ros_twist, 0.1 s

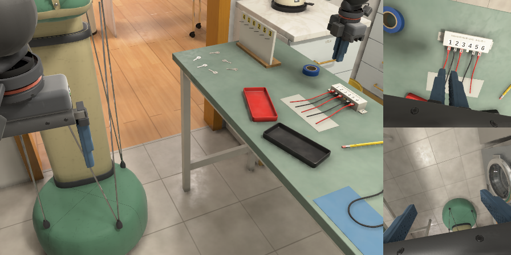R 839 2 332, 0 0 -100, 0 -100 0, 110. L 413 864 154, -1 -1 -100, 100 2 -1, 8. Camera 1226 72 660, -75 27 -61, 34 94 0

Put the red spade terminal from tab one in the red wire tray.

right_twist: {linear: {x: 0.000, y: 0.000, z: 0.000}, angular: {x: 0.00, y: 0.00, z: 0.00}}
right_gripper: {position: 0.110}
left_twist: {linear: {x: 0.000, y: 0.017, z: -0.098}, angular: {x: 0.01, y: 0.02, z: 0.12}}
left_gripper: {position: 0.009}
